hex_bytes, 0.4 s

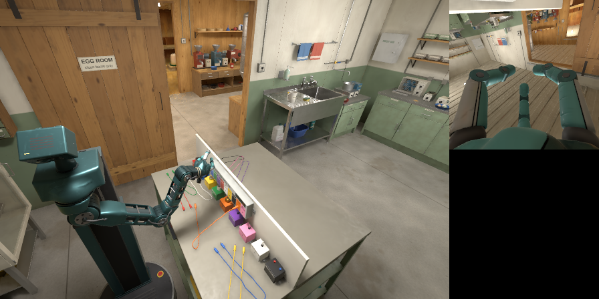R -77 704 967, 22 1 98, -74 -65 17, 36, tips 0 -26 152, 23 13 152, -23 13 152. Base. Camera 1943, 2 56 83, 100 -3 0

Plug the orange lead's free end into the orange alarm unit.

9B674C7B084EAA2688C1D800800800800800800800800800800800800
